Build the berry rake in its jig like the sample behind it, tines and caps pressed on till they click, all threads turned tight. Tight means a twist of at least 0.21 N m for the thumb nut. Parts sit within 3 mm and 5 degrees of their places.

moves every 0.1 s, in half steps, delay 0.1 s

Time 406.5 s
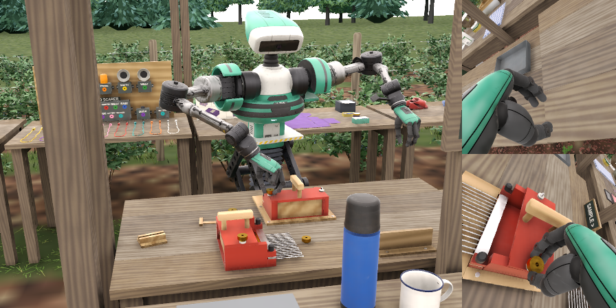C516 R528645629499600500596501473018t515531624i524564626m506563624r490543556l478542551e444571686 L666626705500600500455500589032t515477624i524430626m506430625r490460566l479461559e660561811

R502498502500574498500e487492512
R502500502500574498500e493508507
R502498502500578500500
R502498500500584500500
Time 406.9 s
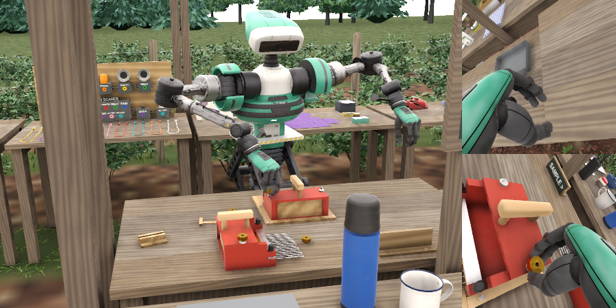C516 R528645630500600501571501429018t515531624i524564625m506563624r490543556l478542551e442570688 L666626705500600500455500589032t515477624i524430626m506430625r490460566l479461559e660561811

R504498499498592500500
R504498499498604500500
R504498499498614500500e572496450
R502498498500620500500
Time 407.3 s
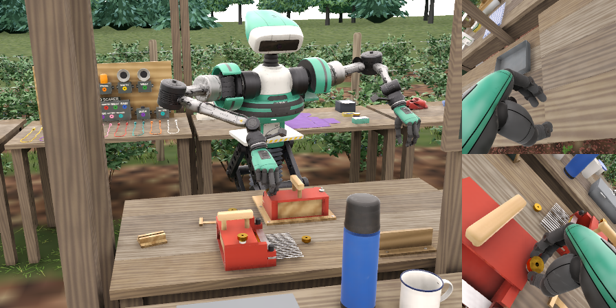C516 R529645630500600500513500401018t515531624i524564625m506563624r490543556l478542551e450571682 L666626705500600500455500589032t515477624i524430626m506430625r490460566l479461559e660561811

R502498498500622502500
R502498498502624502500e605508454
R502498498500624502500
R502498498500622502500e597518473
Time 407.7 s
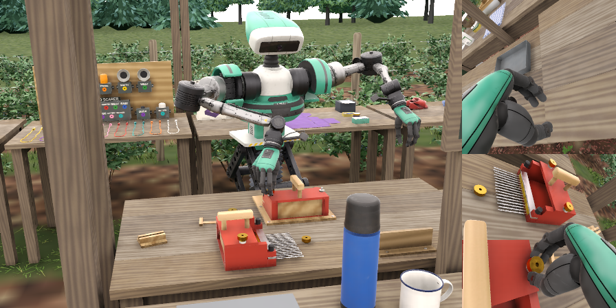C516 R529645630501600500436501423018t514531624i524564625m506563624r490543556l478542551e469572673 L666626705500600500455500589032t515477624i524430626m506430625r490460566l479461559e660561811

R500498498502616502500
R500498498502596502500e567512489
R500498498502578502500e556494493
R500498498502568502500e552480495
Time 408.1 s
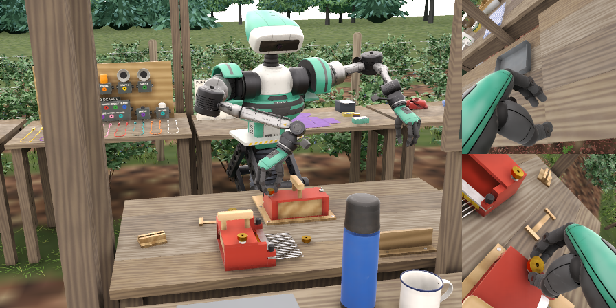C516 R529645629500600499401500484018t513531624i524564625m506563625r490543556l478542551e483575670 L666626705500600500455500589032t515477624i524430626m506430625r490460566l479461559e660561811

R500498498502558500500e542476499
R500498498502536500500
hold
R498498500t509534485i497480493
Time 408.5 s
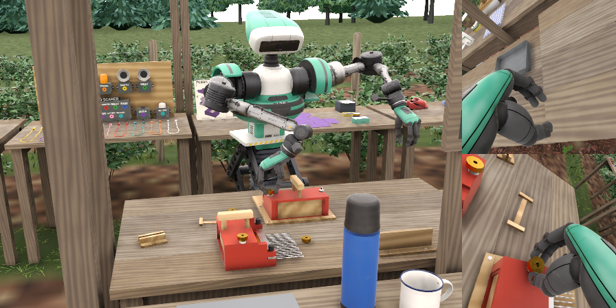C516 R529645629500600499401500517018t513531624i524564625m506564625r490543556l478542551e489572670 L666626705500600500455500589032t515477624i524430626m506430625r490460566l479461559e660561811

hold
Rt509531487i497482493m500486494
Rt503515496i498492498m500493498
R500498500500500500500t499500500i499500500m499500500
R500498500500486500500t499499500i499501500m499501500
R500500500502468500500t500499499i500502499m500502499
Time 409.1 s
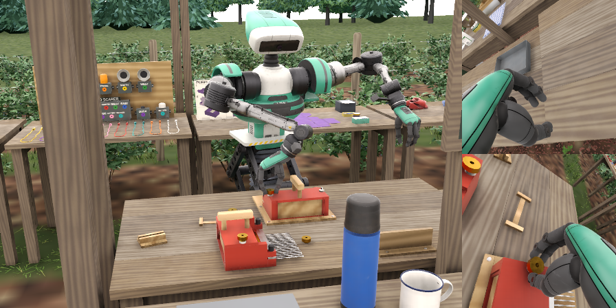C516 R529644629500600499401500514022t512528625i524565626m505565625r490543556l478542551e488572670 L666626705500600500455500589032t515477624i524430626m506430625r490460566l479461559e660561811

R498500500502438500500t500499499i500502499m500502499e468476504
R498498502502410500500t500497500i500504500m500504500
R498498502500390500500t501494500i500505500m500506500r500498504l501499504
R499500504500384500500t502495500i499503500m501504500r500499503l500499503e423470516
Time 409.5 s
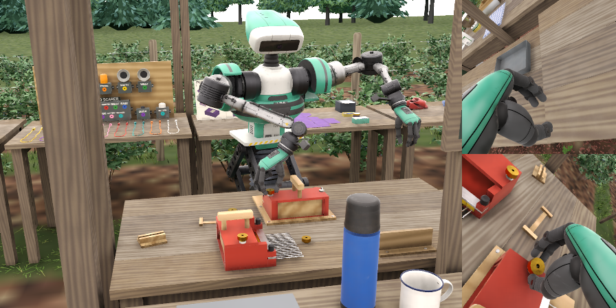C516 R529644629500600500408500460029t513525624i524569625m505569625r490543557l478541551e480567671 L666626705500600500455500589032t515477624i524430626m506430625r490460566l479461559e660561811

R498500502500384500500t502498500m501501500r500498507l501498506
R498500502500386500500r500499504l500499503
R500500502500386500500t501501500r500500504l500500503
R500498502500386500500r500500502l500500502
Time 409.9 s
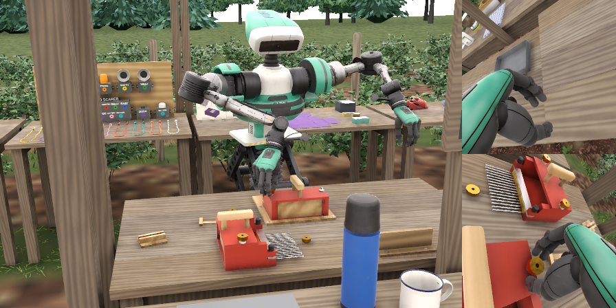C516 R529645629500600500465500406032t514523624i524570625m506570625r490541563l478540557e462564676 L666626705500600500455500589032t515477624i524430626m506430625r490460566l479461559e660561811

R498500500500384500500r500500502
R498498498500384500500r500500502e410530552
R496500499500394500500r500500502l501500501
R496500499500408498500r500499501l501500501
